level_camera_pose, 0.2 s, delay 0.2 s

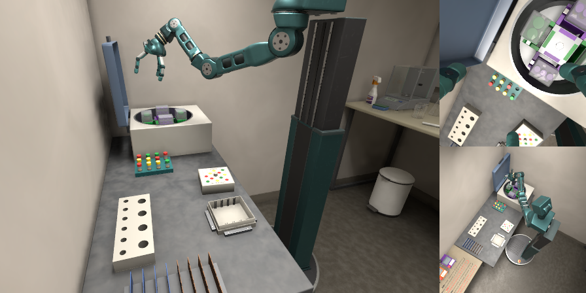R -326 179 1200, -25 97 -6, 92 25 30, 123, tips 0 -70 153, 61 35 153, -61 35 152. Base. Camera 610, 1 42 91, 100 -3 0
R418545550475597494592525530123t500500500i500500500m500500500 B500500500

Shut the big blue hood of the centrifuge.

R406518543456589487584546527124
